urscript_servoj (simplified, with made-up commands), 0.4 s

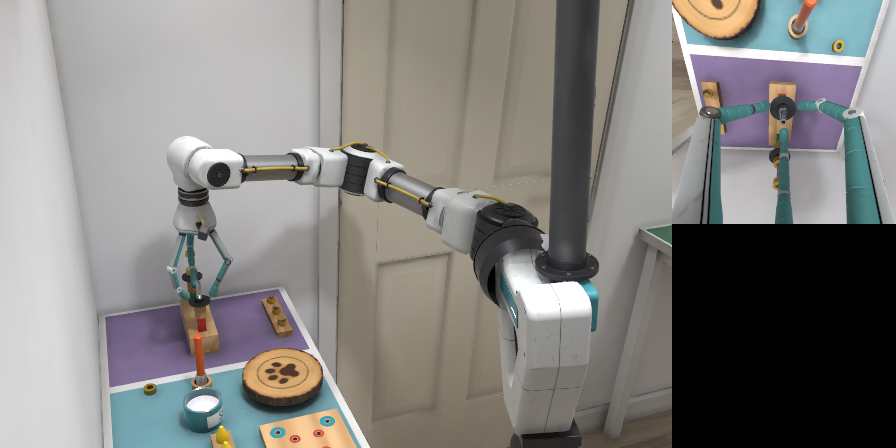R joints 100 53 -81 94 91 -100 47, 650 -339 945, 3 0 -100, 99 -11 3, 47, tips 0 -30 200, 26 15 199, -26 15 199. Torso joints 260. Base. Camera 348 857 1664, 1 -91 -42, -100 -2 2
servoj([1.7468, 0.9312, -1.4166, 1.6484, 1.5950, -1.7418, 0.8255])
rq_move(187)
set_thumb([0.000, -0.030, 0.200])
set_index([0.026, 0.015, 0.199])
set_middle([-0.026, 0.015, 0.199])
set_torso([0.260])
set_base([0.000, 0.000, 0.0000])

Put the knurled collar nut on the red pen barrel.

servoj([1.7312, 0.9340, -1.4385, 1.8436, 1.4442, -1.5711, 0.5362])
rq_move(186)
